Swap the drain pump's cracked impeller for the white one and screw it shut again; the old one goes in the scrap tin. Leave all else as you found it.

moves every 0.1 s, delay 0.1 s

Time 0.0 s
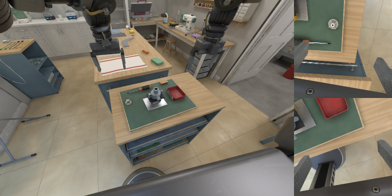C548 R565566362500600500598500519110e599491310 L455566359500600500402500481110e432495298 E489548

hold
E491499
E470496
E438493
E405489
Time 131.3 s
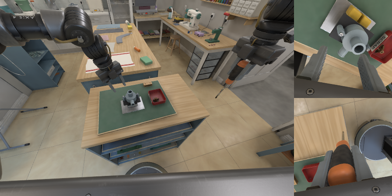C550 R587561330501600500527499404029e619484277 L457590345533595498567478571052e381519305 E498550

L459479485482466476500e432529451
L460478486479468476500e442530450
L460480488479470476500e450531449
L466483491482475480500
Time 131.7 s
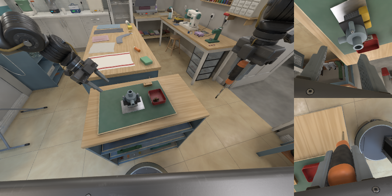C550 R587561330501600500527500404029e619484277 L441581339562578499520485597052e357530286 E498550

L474487493486481485500
L487492496492490491500
L496497498
hold
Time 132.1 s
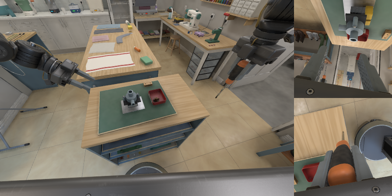C550 R587560330502600500527500404029e619484277 L432577337575566503496500600052e350536277 E498550

hold
L500500500
B500500505
B500500519
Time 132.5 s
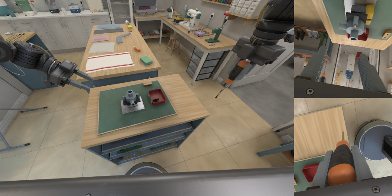C550 R587561330502600500527500404029e619484277 L432577337575566503496500600052e350535276 E498550

B500500537
R498499501 L498500500500499500500 B500500550
B500500551
R497499500 L497500499 B500500542
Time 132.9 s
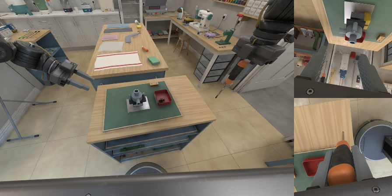C550 R587561330501600500527500404029e617484279 L432577337575566503496500600052e349535273 E498550

B500500525
L503499499
R505501499 L505499500
hold
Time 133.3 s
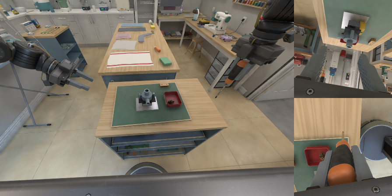C550 R587560330502600500527499404029e619484277 L432577337575566503496500600052e350536276 E498550

hold
hold
hold
hold
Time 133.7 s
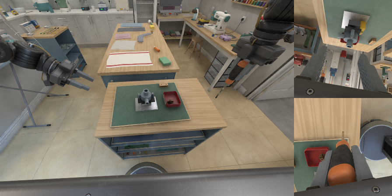C550 R587561330502600500527500404029e619484277 L432577337575566503496500600052e350536276 E498550

hold
R486501503500499500500
R469501506500498500500
R452501509500497500500
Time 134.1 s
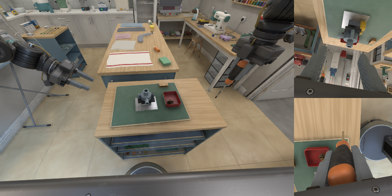C550 R583561331501600500528500404029e615483280 L432577337575566503496500600052e349536276 E498550

R443502511500496500500
R440502512500496500500
R440503513500496501500e457493526
R441503512500496501500
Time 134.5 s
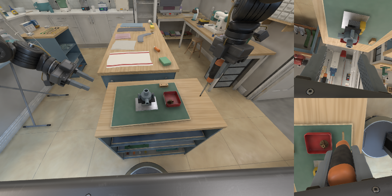C550 R562562335502600500532499405029e601481290 L432577337575566503496500600052e350535276 E498550

R441502512501496501500
R440502512501496500500
R440502512500496500500
R440503512500496500500
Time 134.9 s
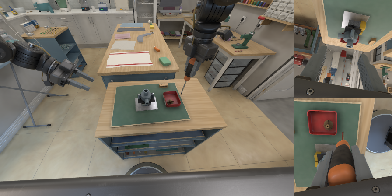C550 R539563340502600500538500407029e582480299 L432577337575566503496500600052e350536276 E498550

R441503512500496501500
R441503512501496501500
R441502512501496500500
R441502512500496500500
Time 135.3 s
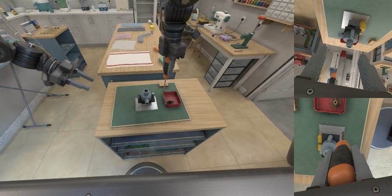C550 R515564345502600500542500409029e560483304 L432577337575566503496500600052e350536276 E498550

R441503512500497500500
R444504512500497501500
R451506510501497500500
R469512507
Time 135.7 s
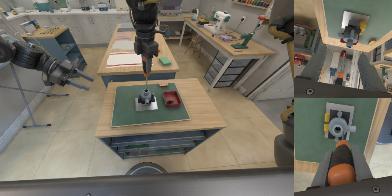C550 R493566350502600500546499411029e538489305 L432577337575566503496500600052e350536276 E498550

R486516503501499500500
R497513501
hold
hold
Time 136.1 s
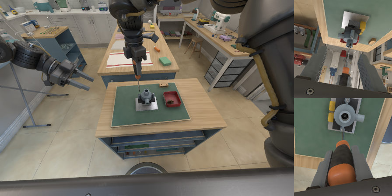C550 R487571351502600501548500412029e534492306 L432577337575566503496500600052e350536276 E498550

R500500499
hold
hold
hold
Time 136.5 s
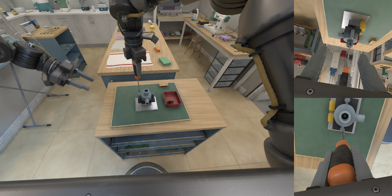C550 R487571351502600501548500412029e534492307 L432577337575566503496500600052e350536276 E498550

hold
hold
R500502500
R499506500
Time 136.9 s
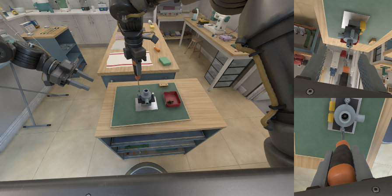C550 R487571351502600501548500412029e534492307 L432577337575566503496500600052e350536276 E498550

R500509501
R500509500500499501500
R501508500
R500507500
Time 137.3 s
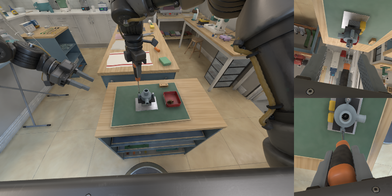C550 R486575351501600501549500413029e535494308 L432577337575566503496500600052e350536276 E498550

R500507500
R500507499
R501505500
hold
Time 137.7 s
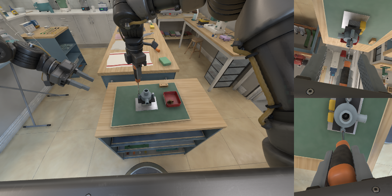C550 R486576351501600501548501413029e536495310 L432577337575566503496500600052e350536277 E498550

hold
hold
hold
R500505500500524499500
